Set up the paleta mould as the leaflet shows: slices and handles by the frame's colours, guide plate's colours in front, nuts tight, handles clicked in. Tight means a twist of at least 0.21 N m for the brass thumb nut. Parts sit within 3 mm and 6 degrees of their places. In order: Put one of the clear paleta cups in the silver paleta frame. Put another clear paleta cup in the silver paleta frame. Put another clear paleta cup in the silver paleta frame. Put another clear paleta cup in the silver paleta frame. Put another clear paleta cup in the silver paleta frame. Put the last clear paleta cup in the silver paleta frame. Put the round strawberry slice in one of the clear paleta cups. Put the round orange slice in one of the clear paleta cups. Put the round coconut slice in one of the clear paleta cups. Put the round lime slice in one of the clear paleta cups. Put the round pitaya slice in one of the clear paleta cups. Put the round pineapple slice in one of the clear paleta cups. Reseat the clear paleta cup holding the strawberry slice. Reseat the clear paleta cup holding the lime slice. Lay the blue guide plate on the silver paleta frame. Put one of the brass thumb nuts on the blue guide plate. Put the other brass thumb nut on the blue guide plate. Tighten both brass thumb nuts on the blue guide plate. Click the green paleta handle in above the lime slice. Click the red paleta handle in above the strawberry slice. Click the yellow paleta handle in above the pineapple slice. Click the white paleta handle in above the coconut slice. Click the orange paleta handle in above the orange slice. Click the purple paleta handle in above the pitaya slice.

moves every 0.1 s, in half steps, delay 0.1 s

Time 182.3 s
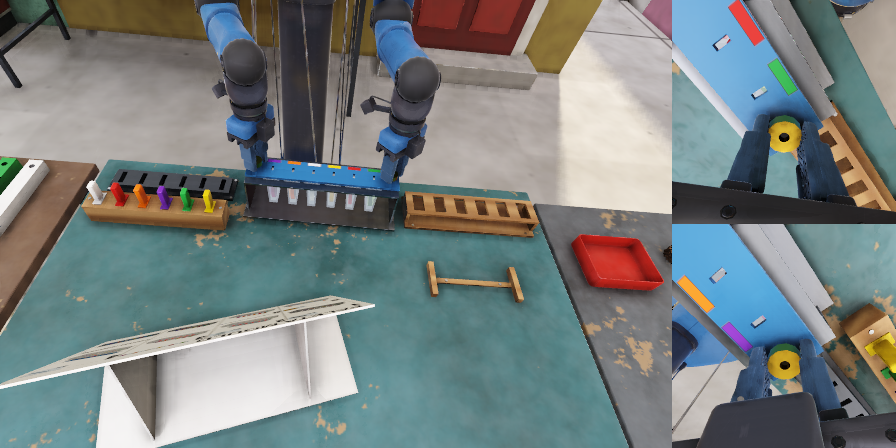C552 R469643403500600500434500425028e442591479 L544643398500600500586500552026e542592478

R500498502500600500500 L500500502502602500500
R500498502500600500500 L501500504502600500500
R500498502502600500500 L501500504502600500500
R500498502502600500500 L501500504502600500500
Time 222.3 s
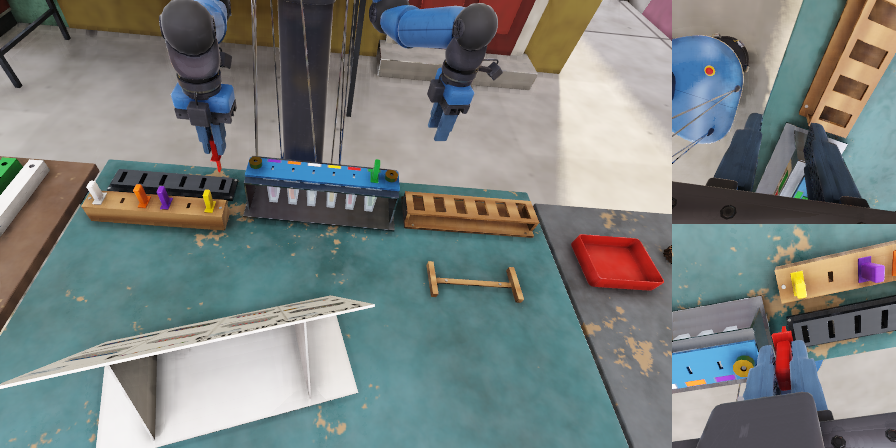C552 R458625392499600500400499506015e442588467 L570628421500600500512500401038e543594492

R603502509
R603504509
R603506509
R604508511
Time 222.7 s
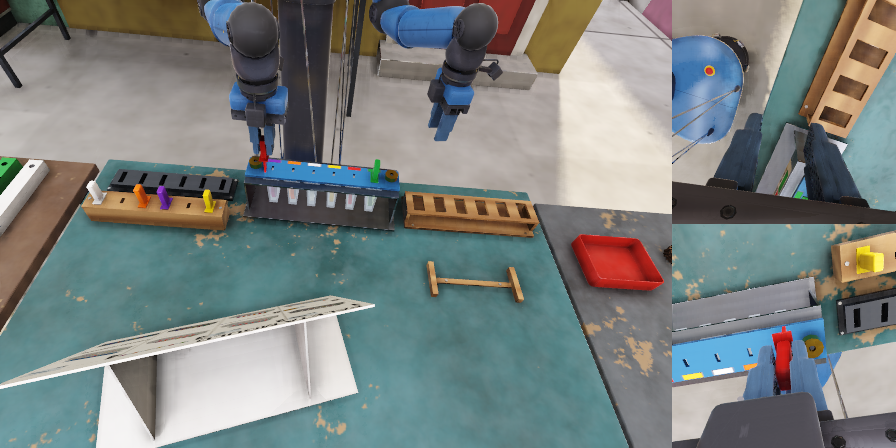C552 R478625394500600500400500507015e448586466 L570628421500600500512500401038e543594492

R605508509
R603508509
R603508509500500500500
R600508510
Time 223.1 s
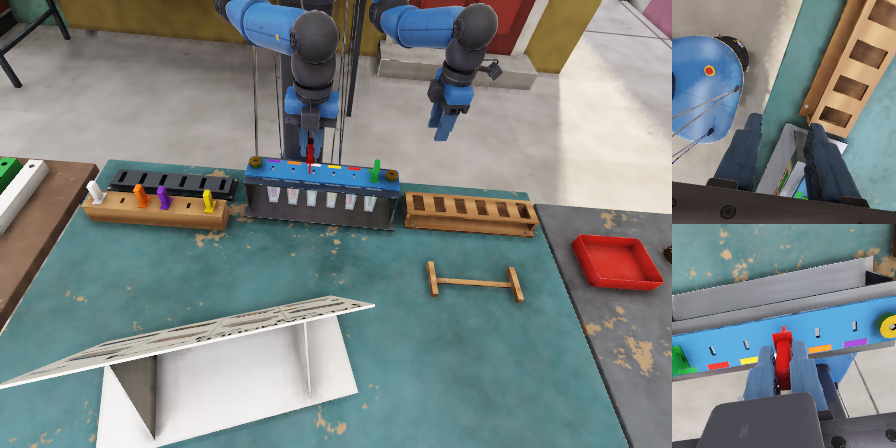C552 R504628397499600500400499507015e462581462 L570628421500600500512500401038e543594492

R591506509
R566504506
R541502503
R519500503
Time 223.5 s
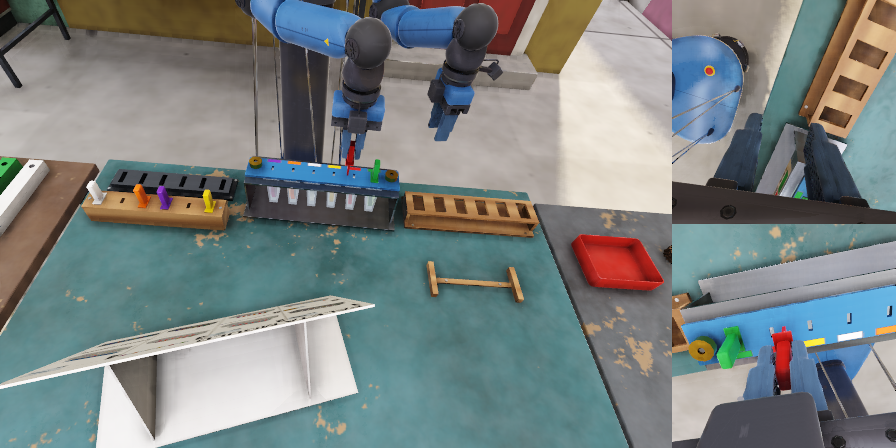C552 R521629399499600500400499507015e469576459 L570628421500600500512500401038e543594492

R504500501
hold
hold
R500508500
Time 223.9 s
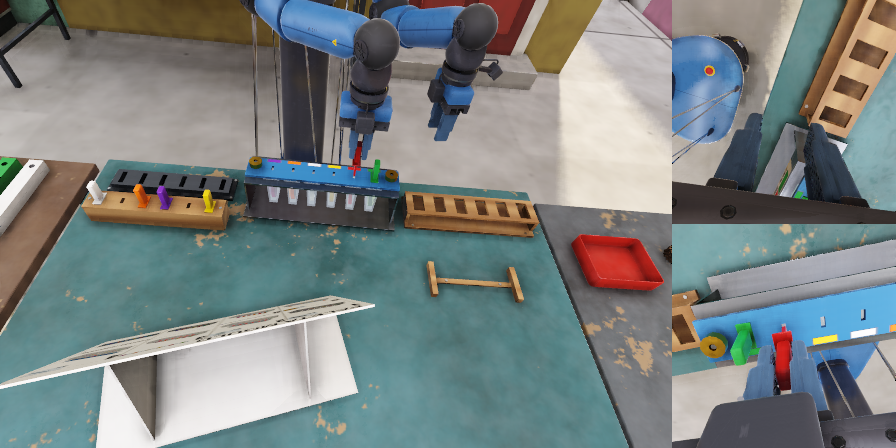C552 R523629399500600500400500507015e471576459 L570628421500600500512500401038e543594492

R500518500
R500524500
R500530500
R500534500
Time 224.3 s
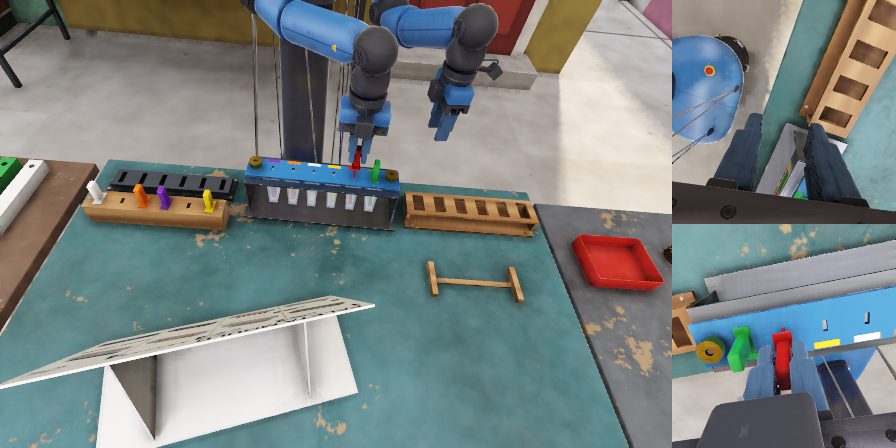C552 R524633399499600500400499507015e471576459 L570628421500600500512500401038e543594492

R500536500
R500530500
R500524500
R500518500
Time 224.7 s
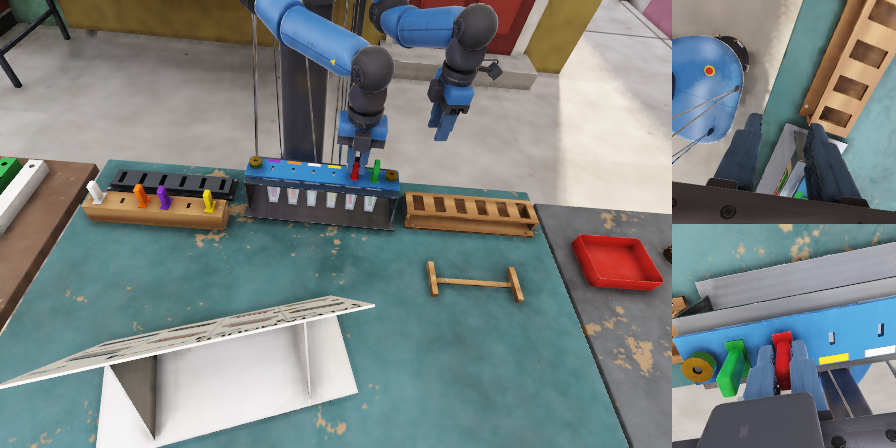C552 R524640399499600500400499507015e471575459 L570628421500600500512500401038e543594492

R498524500
hold
hold
R498518498
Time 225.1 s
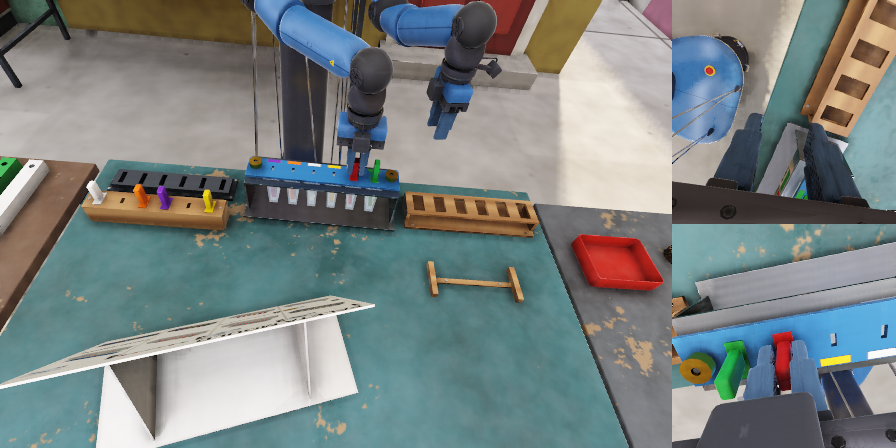C552 R524641399500600499400500507015e471575458 L570628422500600500512500401038e543594492

R500510498
R500504498
R500498498
R500496498
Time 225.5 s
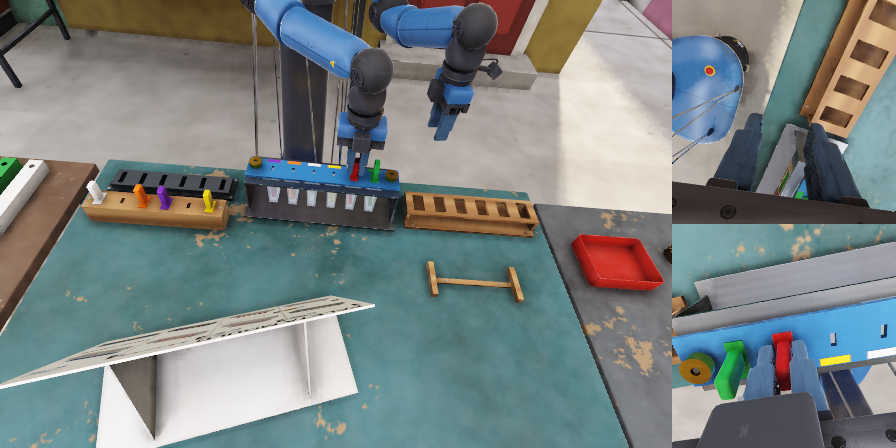C552 R524641399500600500400500507015e471576459 L570628421500600500512500401038e543594492

hold
hold
R500496498500500500512
hold
hold
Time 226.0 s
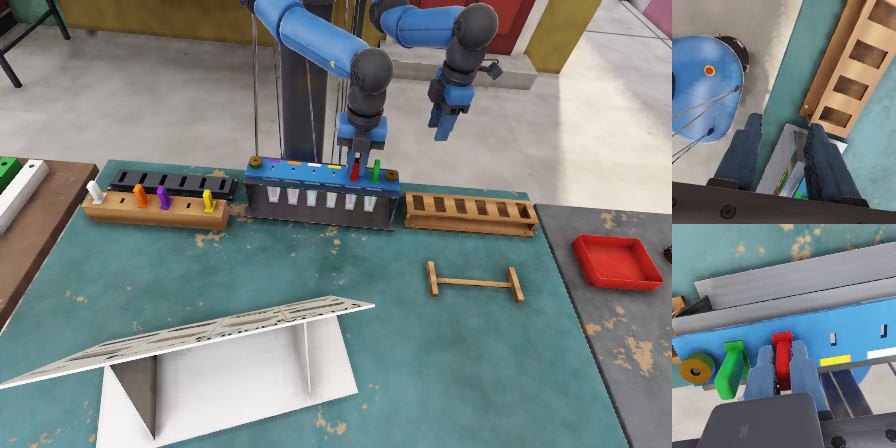C552 R524641399500600500400500507017e471576459 L570628421500600500512500401038e543594492

hold
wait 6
R500500502
hold
hold
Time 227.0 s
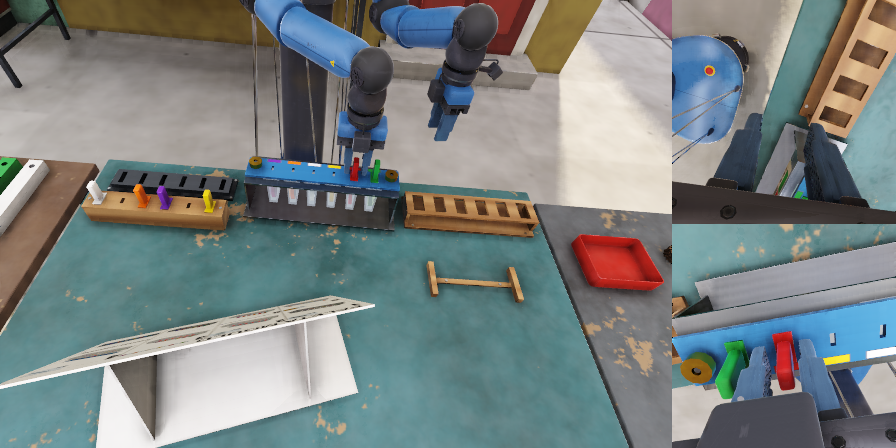C552 R524640399500600500400500507027e471576459 L570628421500600500512500401038e543594492

hold
R498490490
R496478476
R493462461
R485456454
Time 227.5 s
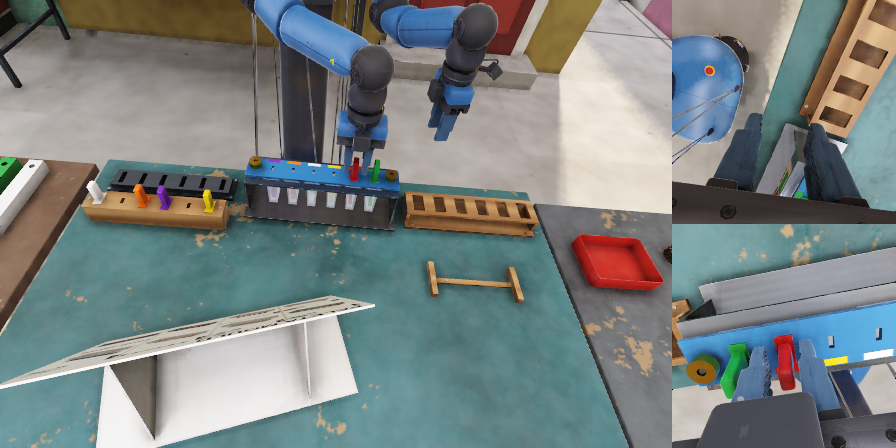C552 R523637396500600500400500507027e471573455 L570628421500600500512500401038e543594492

R468466459
R446484473
R424502486
R406516495
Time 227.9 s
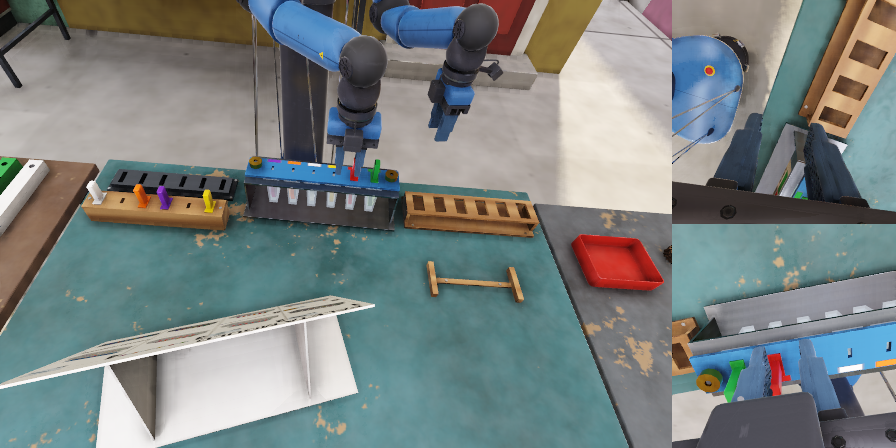C552 R514631387500600500400500507027e466574453 L570629421500600500512500401038e543594492

R398522497500498500500
R398522497
R398522497
R398522497
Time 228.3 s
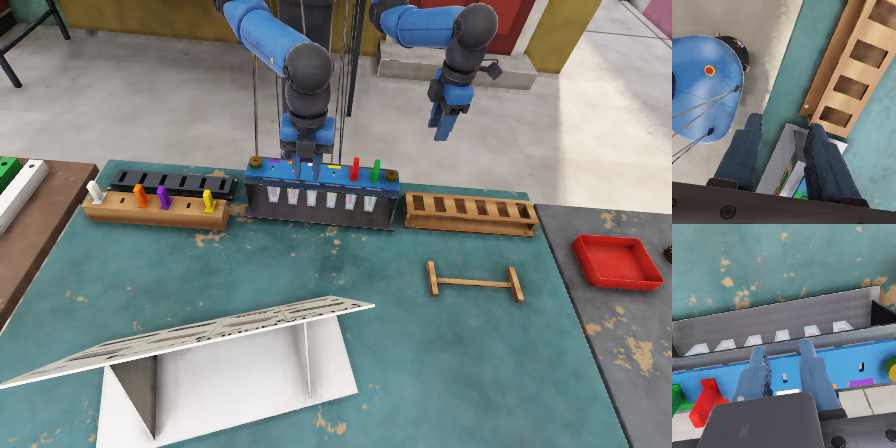C552 R491636387500600500400500506027e454582458 L570628421500600500512500401038e543594492

R398522497500498500500
R398522497
R398522497
R398522497
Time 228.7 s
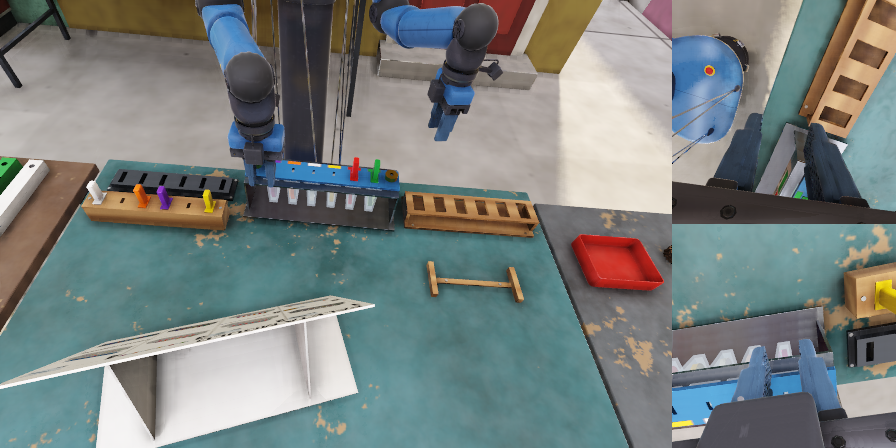C552 R469641385501600500400501505027e444585462 L570628421500600500512500401038e543594492

R402520496500498502500
R410518496
R433514498
R459508499
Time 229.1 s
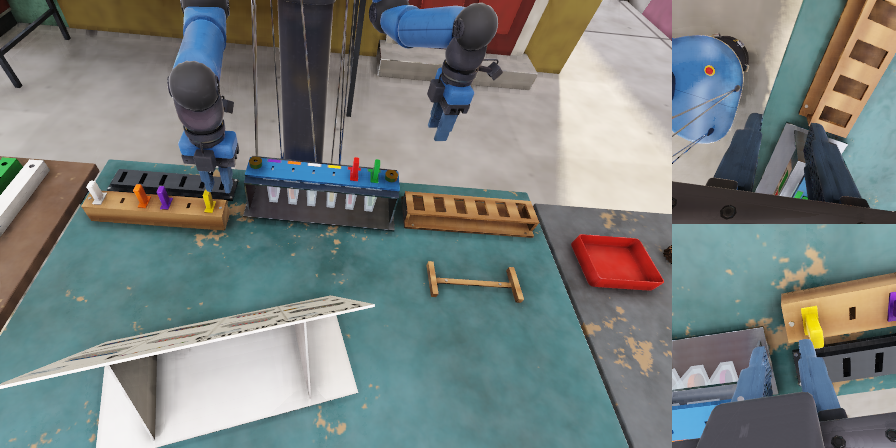C552 R448645385500600500400500504027e438587464 L570628421500600500512500401038e543594492

R482504499
hold
hold
hold
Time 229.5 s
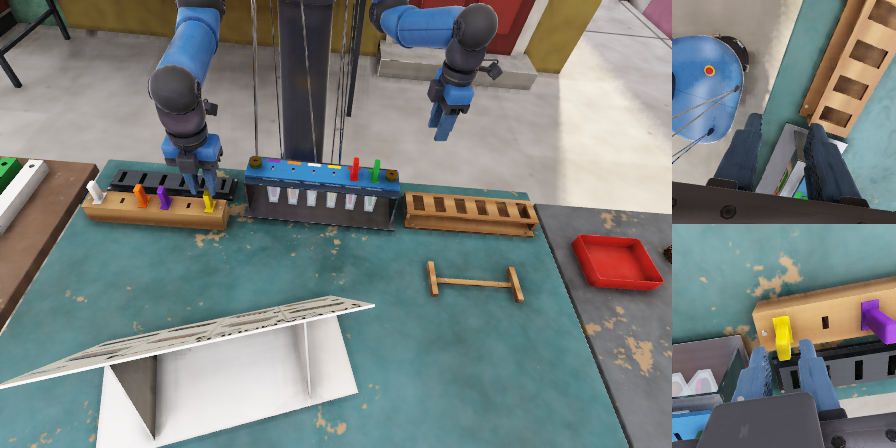C552 R444646384500600500400500504027e437587464 L570628421500600500512500401038e543594492

hold
hold
R500508500
R500520500
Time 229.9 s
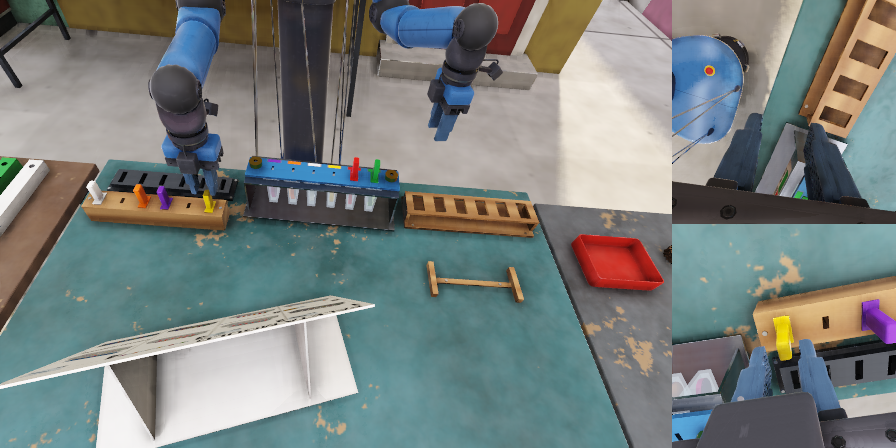C552 R444647384500600500400500504027e437587464 L570628421500600500512500401038e543594492

R500532500
R500538500
R500534500
R500524500
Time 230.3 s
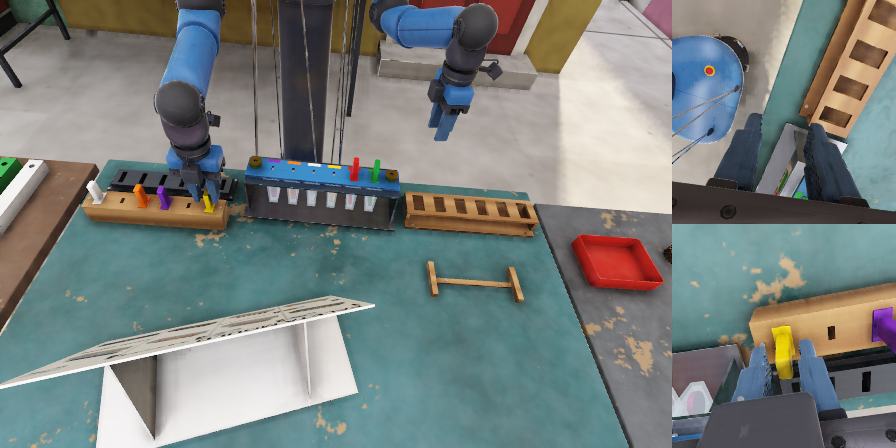C552 R444654384500600501400500504027e437586463 L570628421500600500512500401038e543594492

R500512500
hold
hold
R500498500498500500479
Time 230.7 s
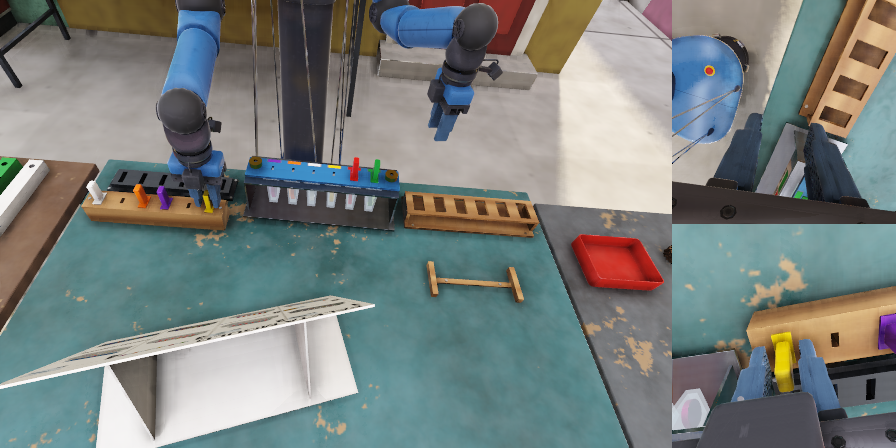C552 R444656384500600500400500504027e437586463 L570628421500600500512500401038e543594492

hold
R500500500500500500500
hold
hold
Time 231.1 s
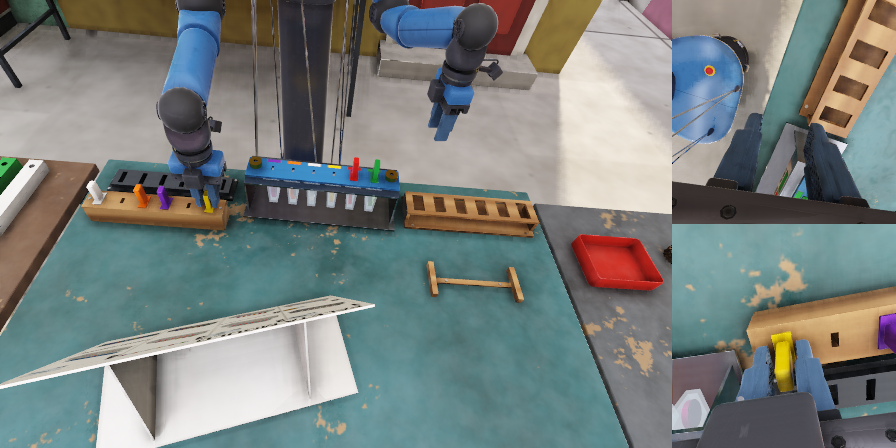C552 R444656384500600500400500504016e437586463 L570628421500600500512500401038e543594492

hold
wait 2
R500484500
R500464500
R500438502
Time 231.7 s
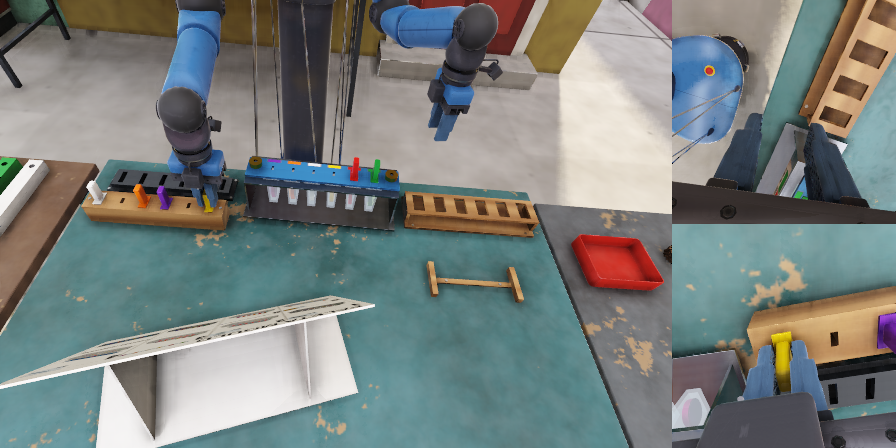C552 R444653384500600500400500504015e437587464 L570628421500600500512500401038e543594492

R500416502
R507406503
R515406503
R534422506
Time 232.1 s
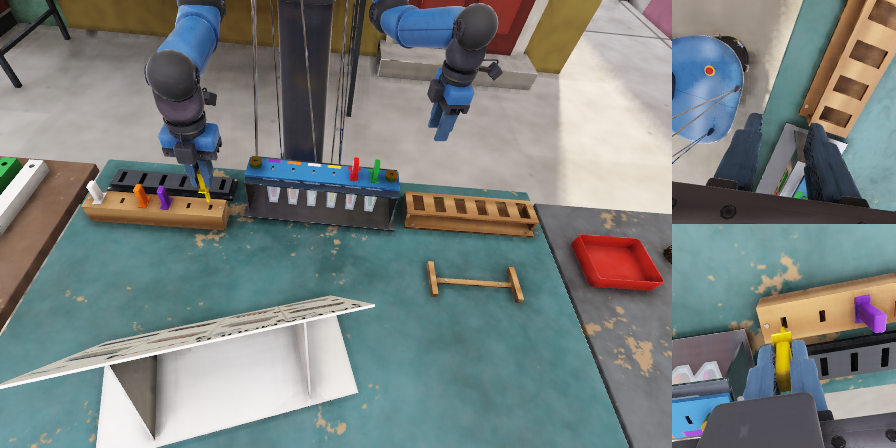C552 R445635385500600499400500504015e438586464 L570628421500600500512500401038e543594492

R555446510502502500500
R577470518
R593486521500502500500
R602498524500504500500
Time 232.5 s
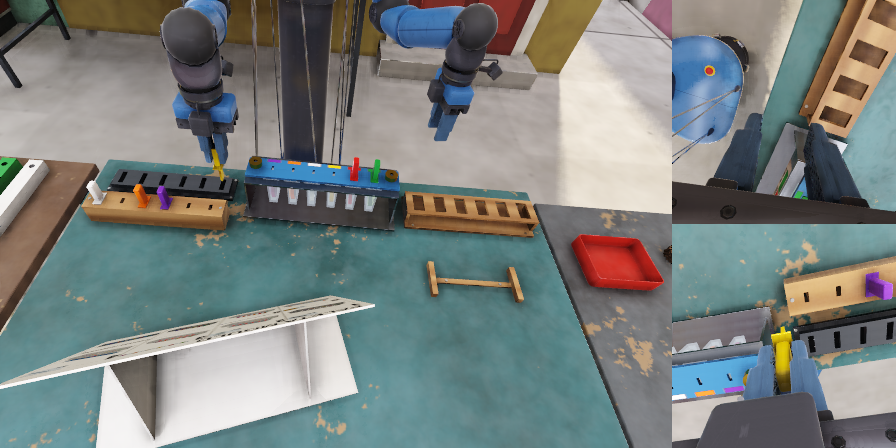C552 R456625387500600500400500505015e441586463 L570628421500600500512500401038e543594492

R604502523
R602506522
R602508522
R602512522
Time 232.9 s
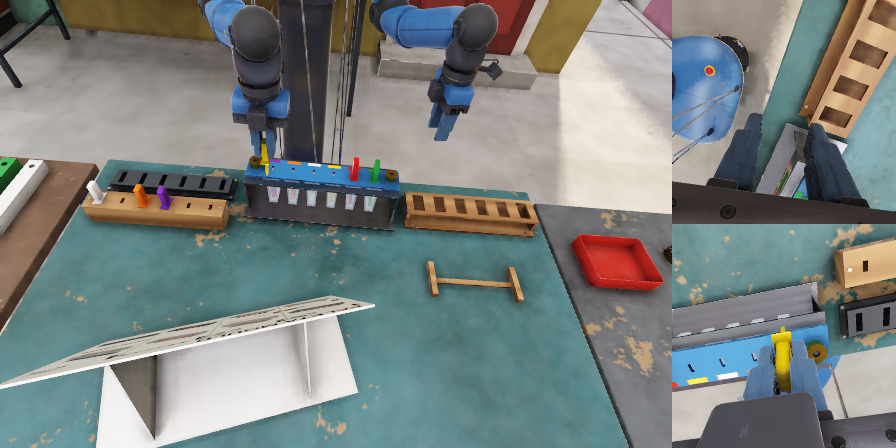C552 R479625392499600500400499507015e449585464 L570628421500600500512500401038e543594492

R602512522
R598510522
R590508522
R566506514
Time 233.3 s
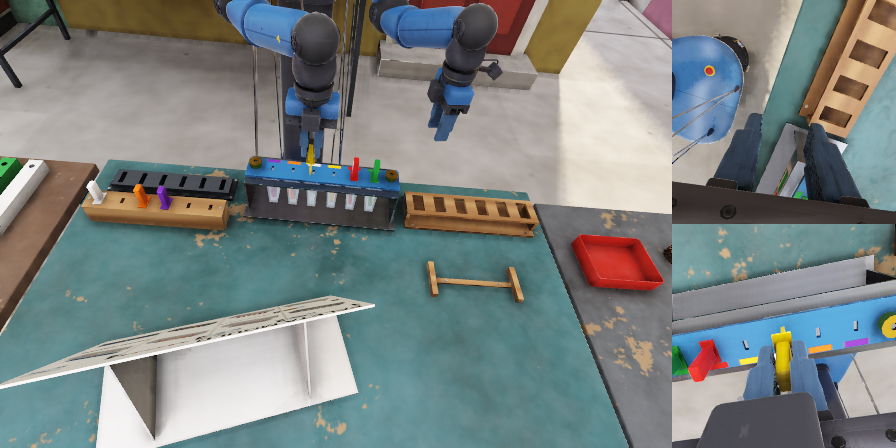C552 R504628398499600500400499507015e461582463 L570628421500600500512500401038e543594492

R540504509
R519502505
hold
hold
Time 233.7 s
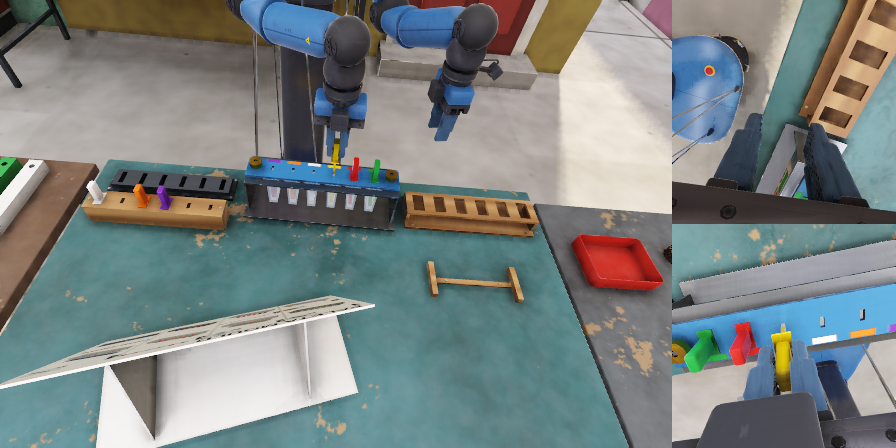C552 R512629400500600500400500507015e463581463 L570628421500600500512500401038e543594492

hold
R498508500
R498518502
R500524502
